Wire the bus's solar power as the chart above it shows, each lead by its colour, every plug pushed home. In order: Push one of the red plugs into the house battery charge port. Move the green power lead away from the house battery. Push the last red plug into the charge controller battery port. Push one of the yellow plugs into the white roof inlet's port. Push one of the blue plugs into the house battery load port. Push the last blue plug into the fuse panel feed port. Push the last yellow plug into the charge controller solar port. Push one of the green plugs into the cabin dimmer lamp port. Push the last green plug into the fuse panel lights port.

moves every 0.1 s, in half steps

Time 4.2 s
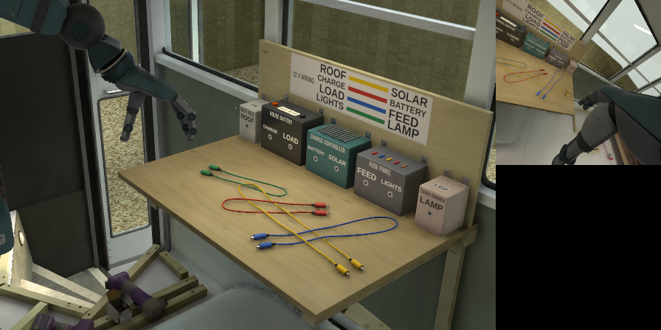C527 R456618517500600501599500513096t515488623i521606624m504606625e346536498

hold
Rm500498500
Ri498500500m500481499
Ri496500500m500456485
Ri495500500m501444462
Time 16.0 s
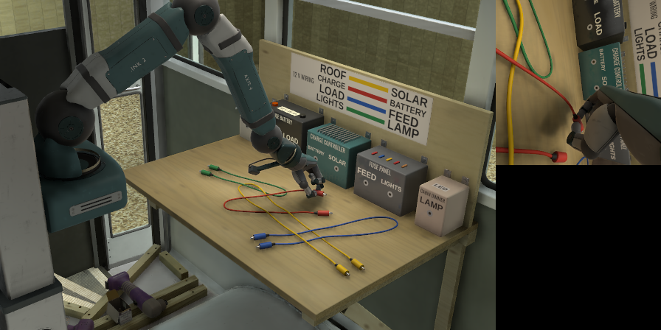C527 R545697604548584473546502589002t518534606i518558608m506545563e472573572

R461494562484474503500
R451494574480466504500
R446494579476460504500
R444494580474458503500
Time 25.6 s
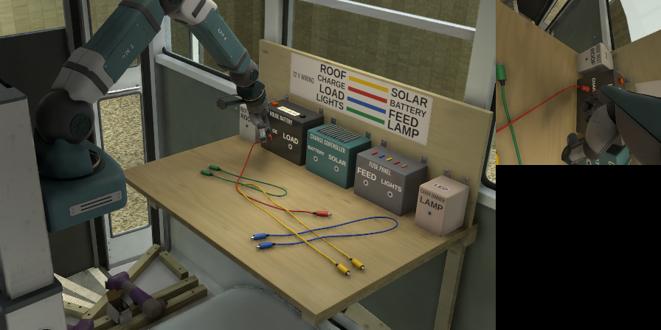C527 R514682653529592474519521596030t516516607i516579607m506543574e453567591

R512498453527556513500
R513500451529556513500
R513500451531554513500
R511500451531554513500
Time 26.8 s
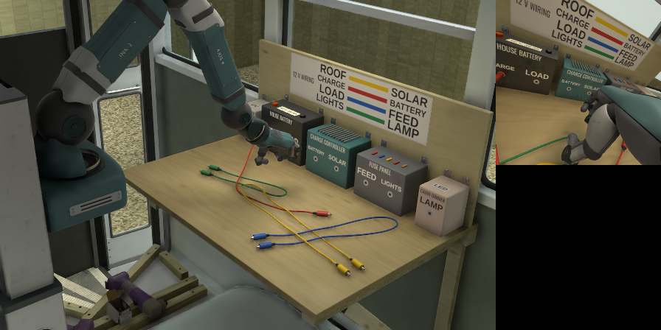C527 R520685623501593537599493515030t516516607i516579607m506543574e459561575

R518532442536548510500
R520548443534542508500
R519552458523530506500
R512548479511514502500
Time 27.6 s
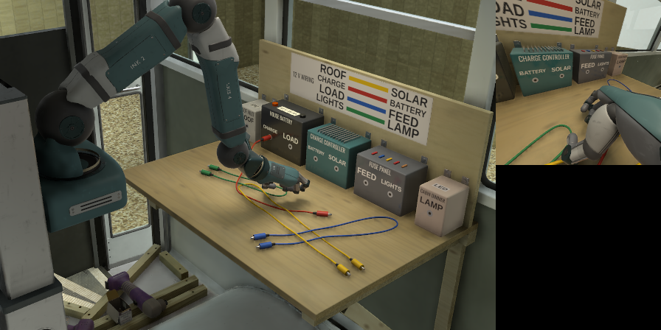C527 R525698613511581558598500482030t516516607i516579607m506543574e470572574

hold
hold
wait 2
R505508515500498500500t501504499i501495500
R507518529500496500500
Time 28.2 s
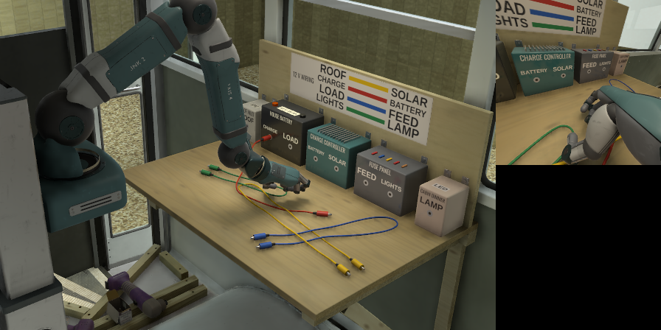C527 R525699615510581558598500483027t516517607i516576607m506543574e470573575

R508526531500494500500t501505499
R507528525t500504500i500495501
R505522515500498500500t500503500i500495500
R501518508t500502500i500495500
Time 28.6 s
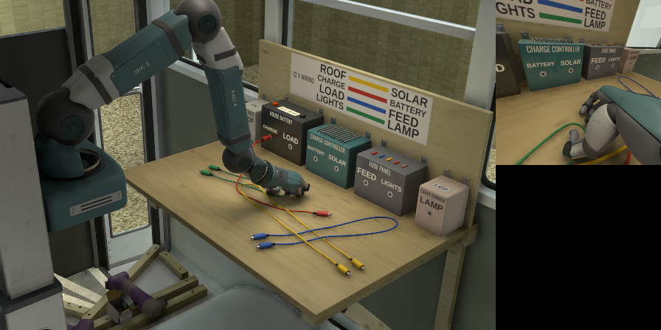C527 R527704620509581558599500485020t516522606i517570608m506543574e472579579

Ri501495500
R498504500t500501500i501495500
Rt500503500i501495500
Rt500504500i500495500
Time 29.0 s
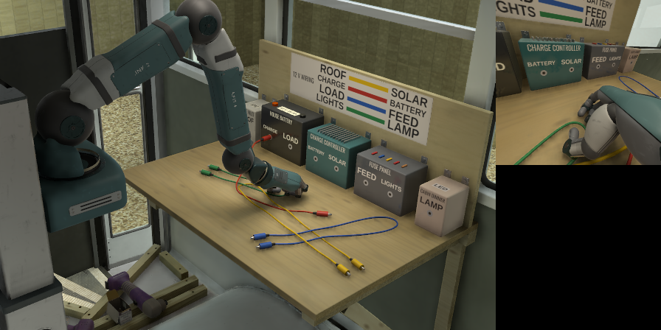C527 R526705620509581558599500485015t518524606i518565607m506543574e473580579

Rt500504500i500495500
Rt500504500i500495500
Rt500504500i501495500
Rt499500500i500496500
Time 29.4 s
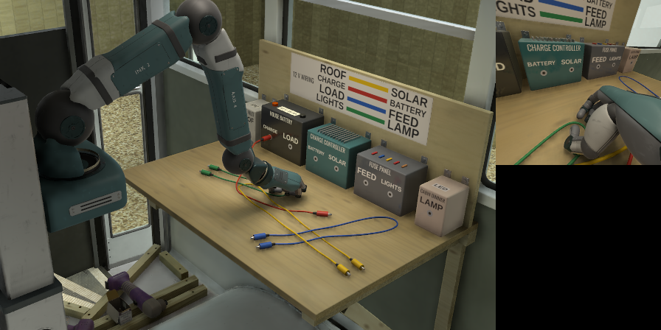C527 R527705620509581558599500485007t518529606i518559607m506543574e473580579

Rt499498500i500496500
Ri500496501
Ri500496501
Ri500496501
Ri500499500
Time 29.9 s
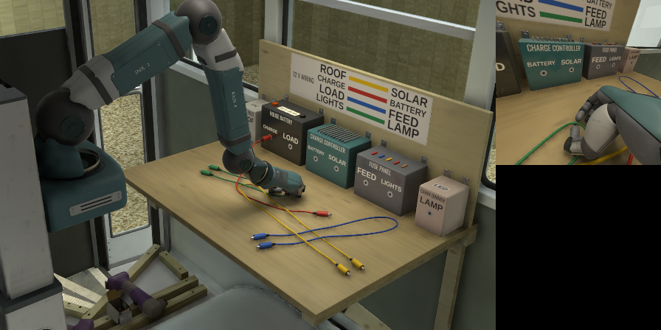C527 R527705620509581558599500485007t517527606i519554608m506543574e473580579

Rt500505499i501496497m500500499
Rt501509498i502493496m500500497
Rt501511497i502491495
Rt500509497i501492496m500500497
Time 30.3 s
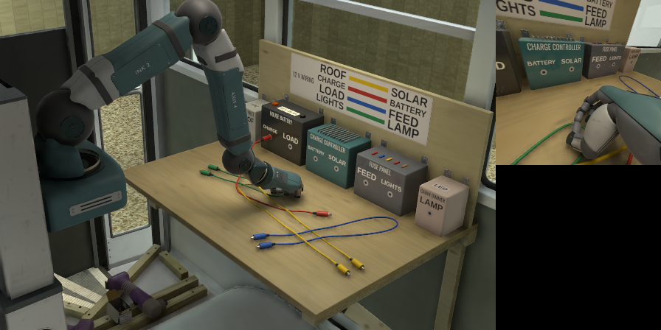C527 R526705620509581558599500485000t518534604i521548605m506543572e473580579

Rt501509497i501492496m500500497
R500496500t500509497m500500497
R500490500t500510496i501491495m500500497
R500484500t501509496m500500497
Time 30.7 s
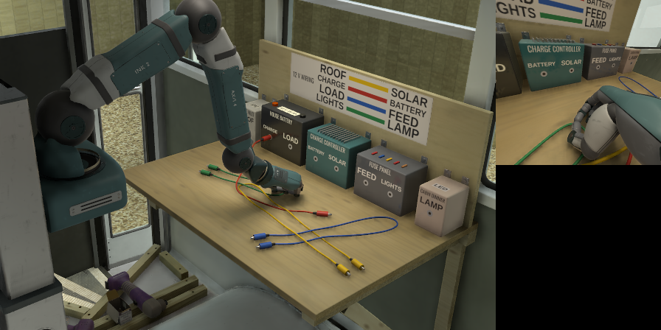C527 R527704620509581558599500485000t518535606i520548607m507543568e472579579

R498480500t500506498i501494497m500500497
R497476505500498500500t500505498i501495497m500500497
R497476507m500500497
R497478505m500501498
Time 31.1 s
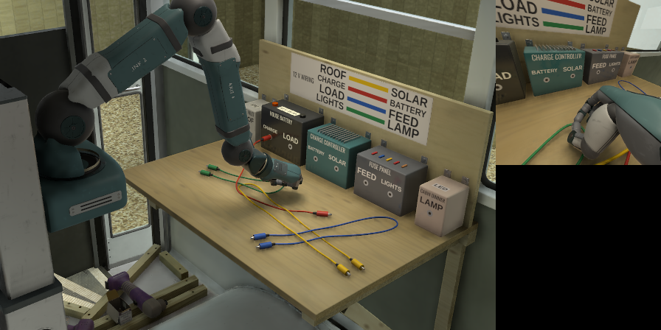C527 R526699621508581558599500486000t518535606i520548607m507543564e470575578

R496484503m500501498
R498492502m500501499
Rm500501499
hold
hold
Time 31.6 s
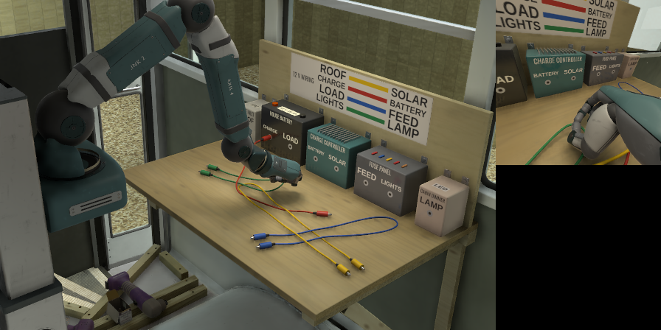C527 R526697621508581558599500486000t518535606i520548607m507545563e469573578

hold
R493482503500498500500
R483462509500496500500
R476444515500494500500
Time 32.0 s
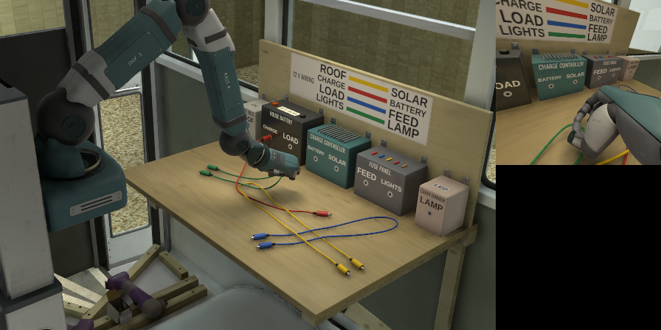C527 R523692622507581558599500488000t518535606i520548607m507545563e466570577

R473436519500494500500
R469432522500492500500
R468430522500494502500
R468428522503498507500
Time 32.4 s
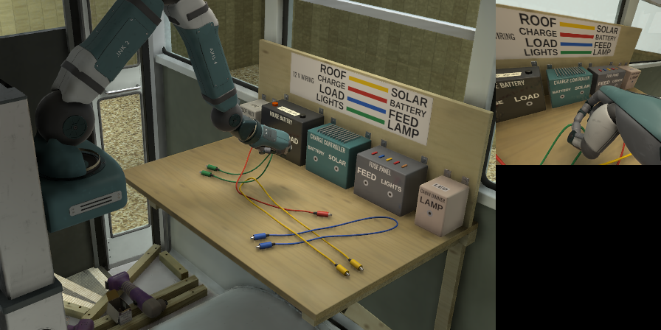C527 R517677627504581559600501492000t518535606i520548607m507545563e456558574

R469428522505502513500
R473428521505506517500
R475428519506510521500
R477426517506512523500
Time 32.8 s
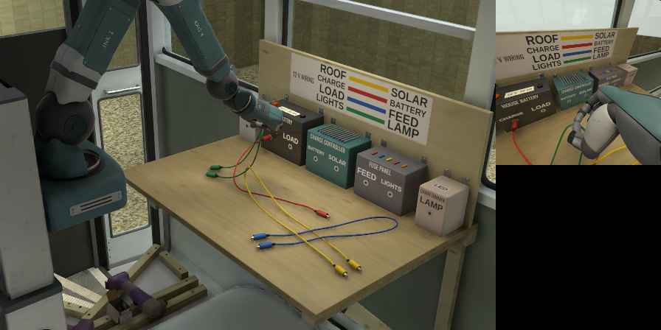C527 R511661631497578563598515487000t518535606i520548607m507545563e444548568

R481424516506516523500t500506497i501494496
R488424510506518523500i501495496
R495422507507522525500i501494496
R504422501505524526500i500495496
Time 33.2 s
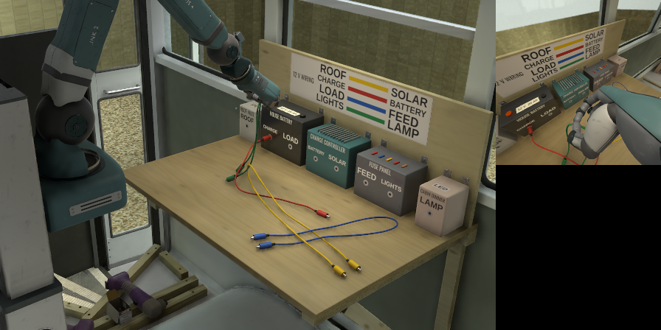C527 R509643633493573567590534473000t518535606i520548607m507545563e433541562

R513424495504526524500
R526430489504528522500t500508496i500494495
R539436482504530522500t501508496i500494496
R549446479501530518500t501507497i500495497
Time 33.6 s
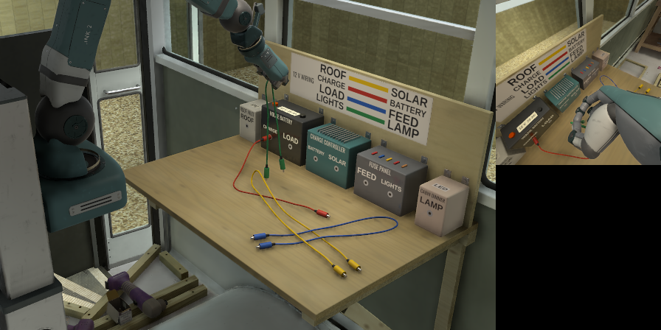C527 R515628630496570571576548456000t517536606i520547607m507545563e429539557

R554458476501528516500t501508496i500494496
R552472476502522512500t502509495i502492494
R543482480501516506500t502510495
R524492487501508504500t502509495
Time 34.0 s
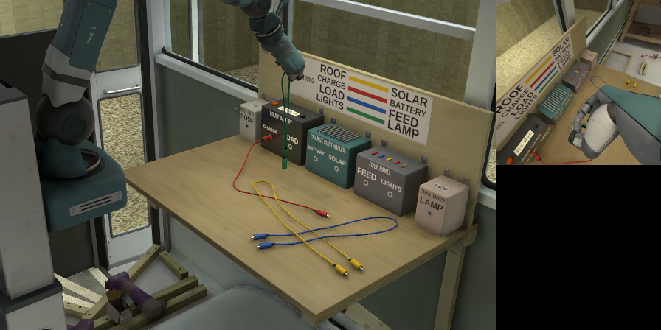C527 R525623625501570572564554446000t517536606i520547607m507545563e433540558

Rt501506497i501495496
Ri501496497
hold
hold
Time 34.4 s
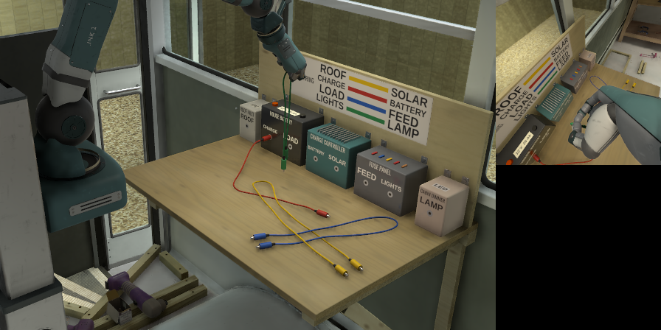C527 R526623625501570572564554446000t517536606i520548607m507545563e433541558

hold
hold
hold
hold
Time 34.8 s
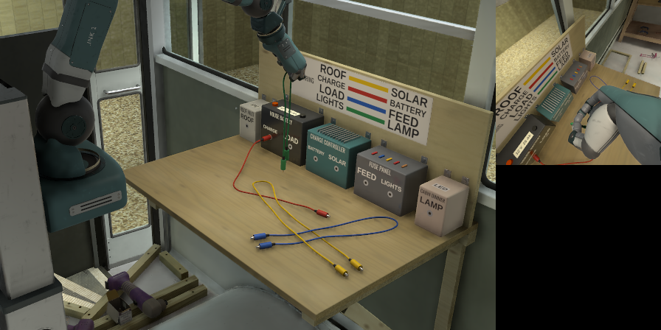C527 R526623625501570572564554446000t517536606i520548607m507545563e433541558

hold
hold
hold
hold
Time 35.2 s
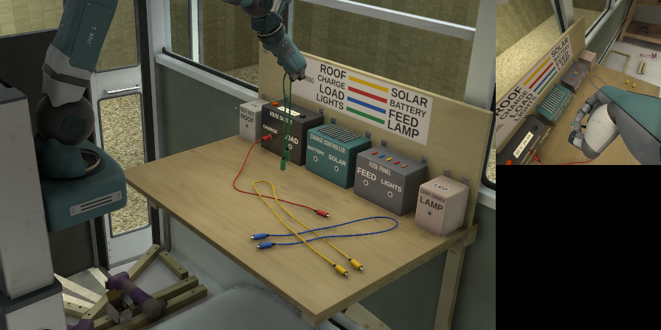C527 R526623625501570572564554446000t517536606i520548607m507545563e433541558

hold
hold
hold
hold
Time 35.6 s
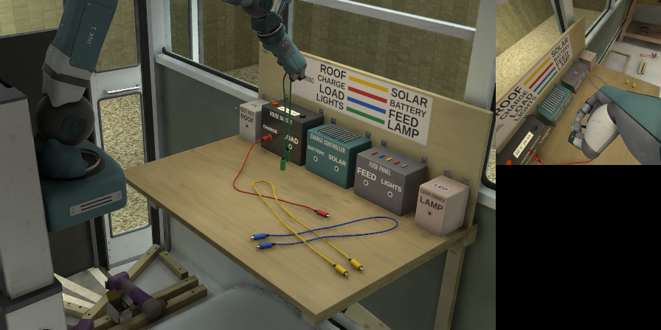C527 R526623625501570572564554446000t517536606i520548607m507545563e433541558

hold
R492498481500504500500
R484498460500506502500
R477498441498508502500
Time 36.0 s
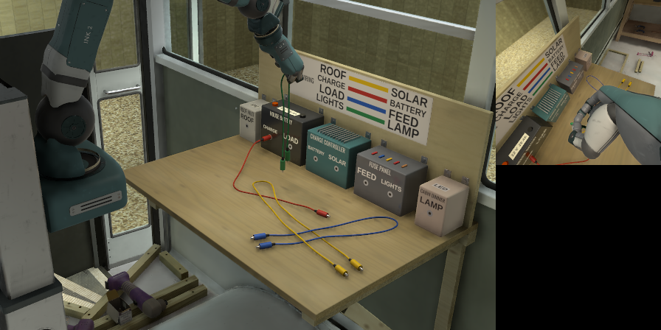C527 R524623620503570572562555444000t517536606i520548607m507545563e431539556

R472500428499510504500
R469504422497514507500
R467506423497514507500i501494496
R463512423497512507500t502508496
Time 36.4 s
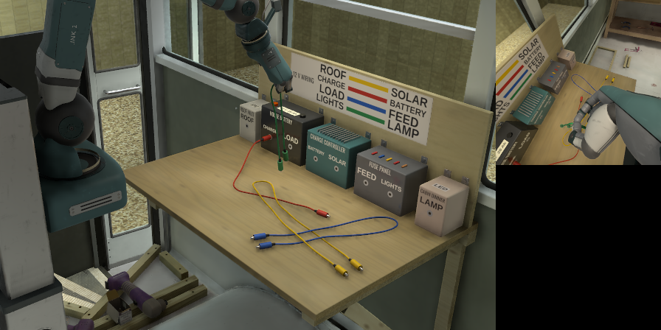C527 R517624603508571570554556438000t517536606i520547607m507545563e422536549

R460518428497512507500t502509496i502493495
R452526438497510507500t502510495i502492494
R445532453497506507500t502511494i502491493
R439538481497498507500
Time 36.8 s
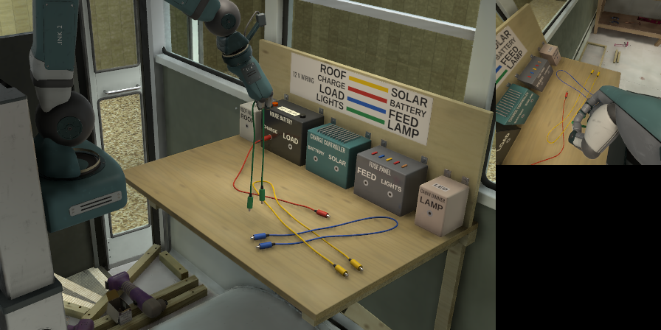C527 R505630592509572569548558434000t517536606i520547607m507545563e413535544

R437542510497492505500
R437546532499484504500
R439546546498480502500t502510495i502492494
R440550552498478502500t502511494i502491493
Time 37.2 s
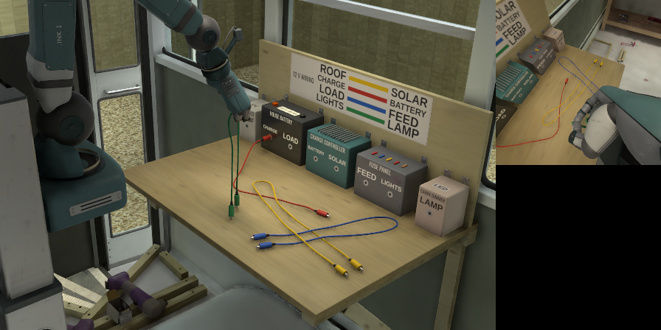C527 R491640599499573568554558439000t517536607i520547607m507545563e410535543

R439552554500478500500i502490493
R437556554500476500500
R438558552500476500500
R438560552500478500500
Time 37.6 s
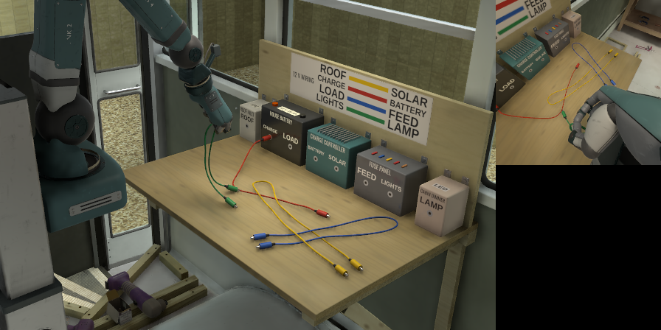C527 R478653610487573567564558449000t517536607i520547607m507545563e415535548

R438560552500478500500
R440562552498476500500
R440564550498476500500
R442566549500478500500
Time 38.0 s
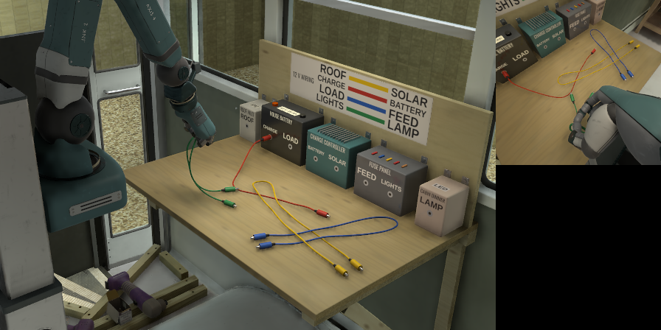C527 R465666620475574563572558461000t517536607i520547607m507545563e422538558

R442566549500478500500
R444568547500478500500
R446570547500478500500
R447572544500480500500
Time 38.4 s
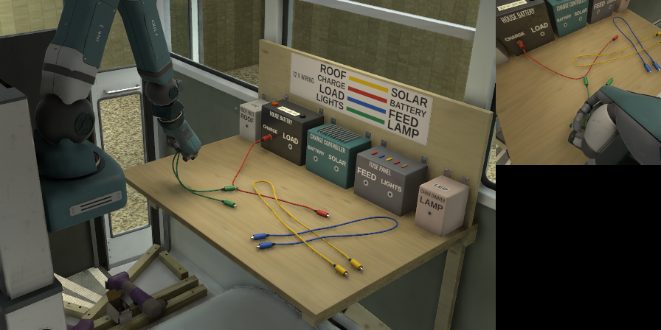C527 R453681629465574557577557473000t517536607i520547607m507545563e429544574

R449572542500482500500
R456566537500484500500
R465558529500488500500
R475542519500492500500
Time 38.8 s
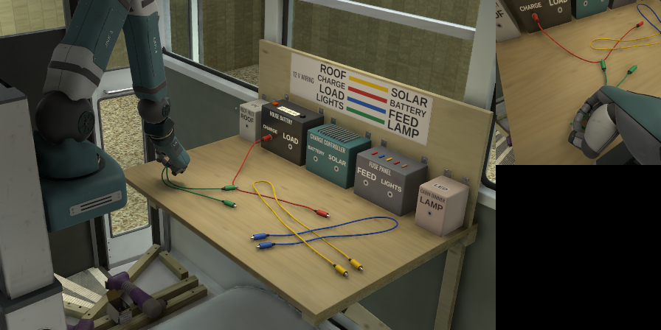C527 R445695636459574553580557481000t517536607i520547607m507545563e432554590

R484528511500494500500
R493514505t502508496i502493495
Rt501505497i501496496
hold
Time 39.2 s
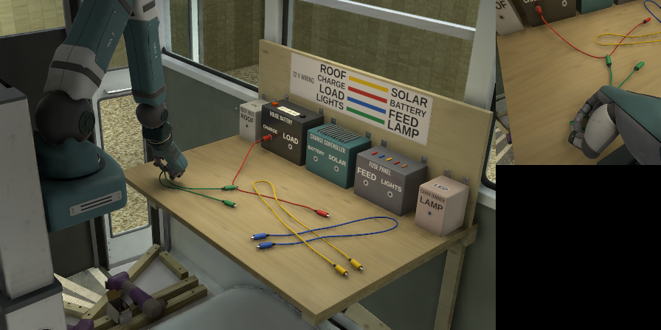C527 R443698637458574552580557483000t517536606i520548607m507545563e432557594

hold
Rt501503498i500499498m500500501
Rt500494502i498511501m500500502
Rt498484502i496525502m500499506
Rt498482502i496528501m500499510
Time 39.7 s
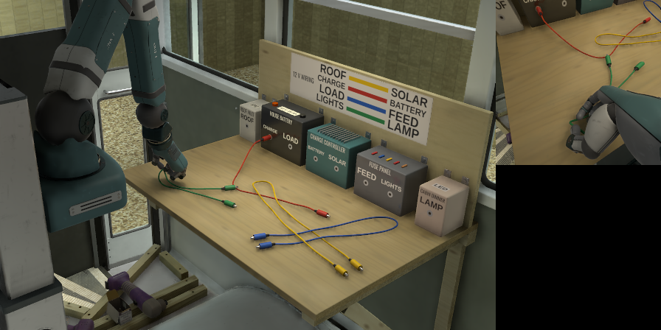C527 R443698637458574552580557483012t516527608i518564608m507544566e432557594

Rt499486500
Rt500492500i499509499m500500506
Rt500496499
hold
Rt501500499
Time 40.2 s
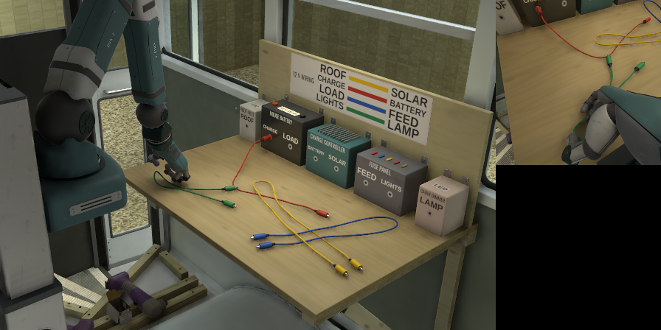C527 R443698637458574552580557483030t515516607i516578607m507544574e432557594

hold
R500500500501492496500
R500500502504480489500
R503500504507466480500
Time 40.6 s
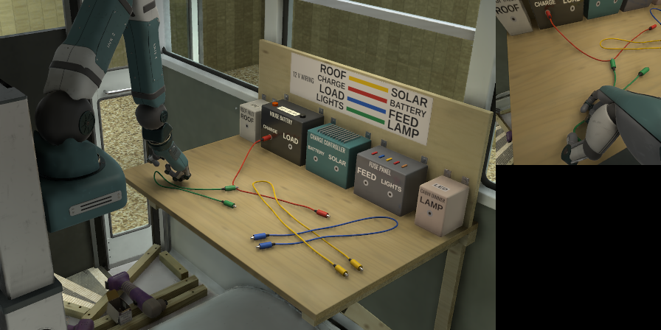C527 R443698637457576549584553492029t516516607i516578607m507544574e432558594

R503500504507454472500
R503500504506446468500
R501500504506444464500
R501500504505446462500
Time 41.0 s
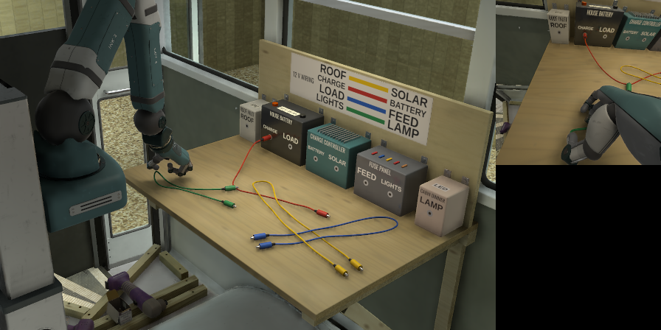C527 R444698637460585535590530530029t516516607i516578607m507544574e434559595

R501500504505446460500
R503492506501448459500
R505476505497450460500
R517460505493452461500t499500500
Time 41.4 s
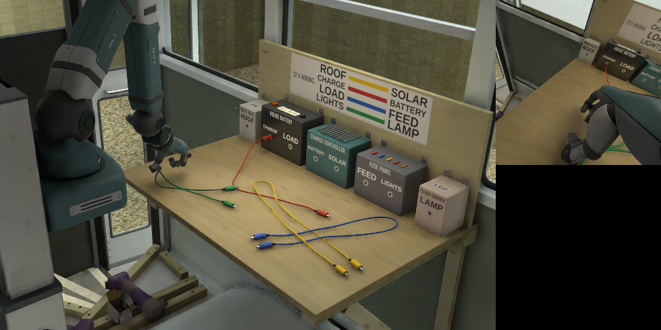C527 R446695638476595522577505564029t516516607i516578607m507544574e433559595

R537450501486454460500
R551452501483460464500
R553462500485470472500
R541476501488482482500
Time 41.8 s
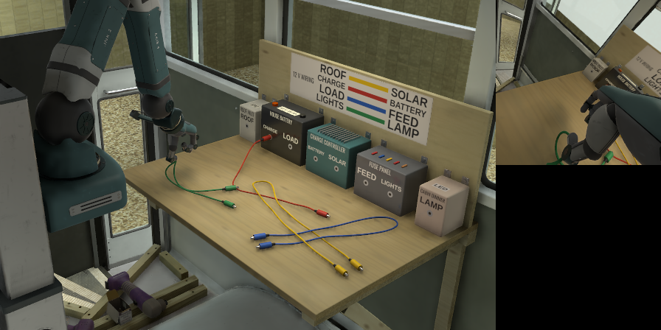C527 R457686638496600507558496582029t516516607i516578607m507544574e432551586

R520490500
hold
hold
R498500498496498501500t499496504i499505507
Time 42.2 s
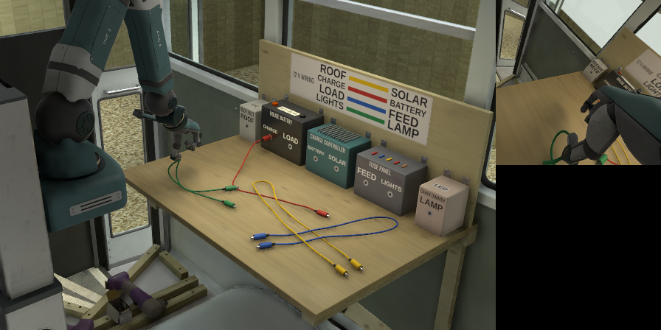C527 R458686637497600505556497583030t516516607i516578608m507544574e432551585

R495500497493496503500t500492512i499514517
R495500497487496505500t498486516i499514516
R496500499483494505500
R494500499483494507500t501492506
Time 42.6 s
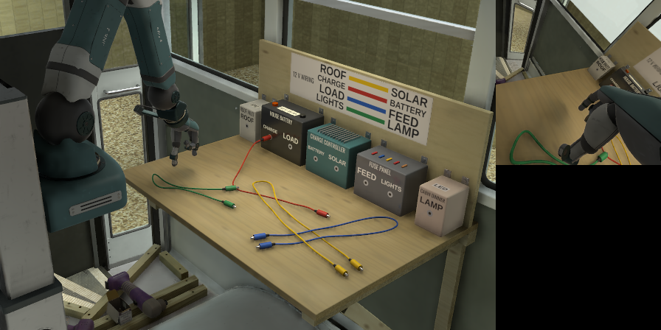C527 R457686637494600496553506584050t514503623i514593625m507544574e432550584

R491500498481494508500t502498502
R491500496481492508500t501499501
R493500497483492505500t500499500
R496500499489496504500
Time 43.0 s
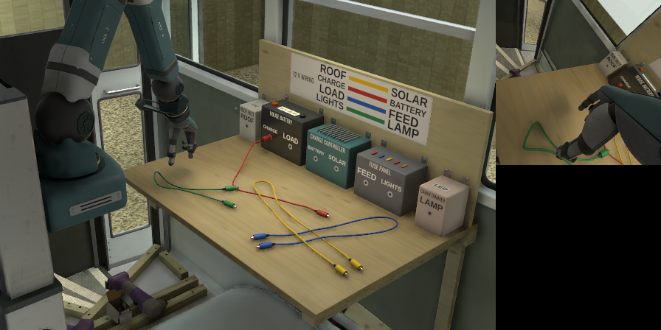C527 R455686636490598482548521585053t515501625i515593625m507544574e431550584

hold
hold
hold
hold
R524502487502502498500t500506498i500491492
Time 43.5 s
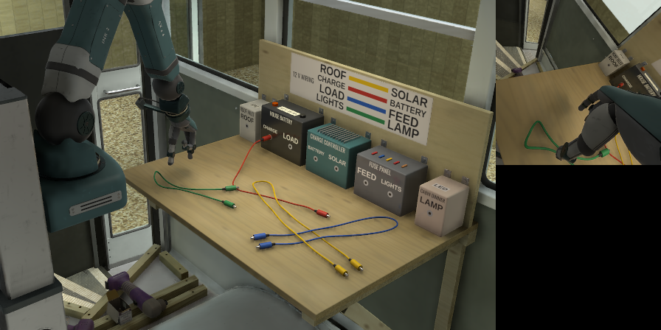C527 R455686635489598481548522585053t515500624i515592625m507544574e431550584

R550502474503506493500t500511491i501487485
R572500462502506491500t500513484i501488483
R587496455504506487500t501511491i501498500
R592494450503504483500t500511496i501492499m500500498
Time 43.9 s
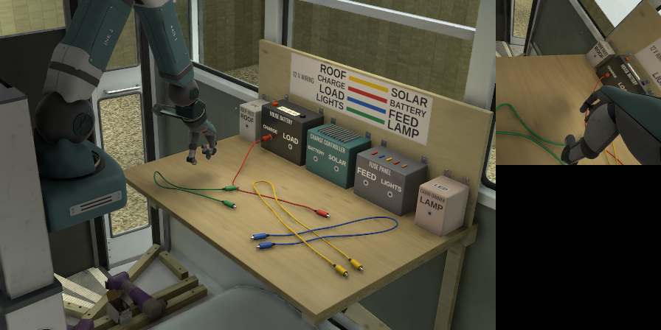C527 R469686629495598483553517583032t516514612i516579611m507544574e436550580

R596492448502500479500t500501496i500499498m499500500
R598490449500496476500t500506497i501492494m500500499
R598490449500496476500t501512495i502488494m500500497
R596492448497496474500t500498501i500502500m500500501
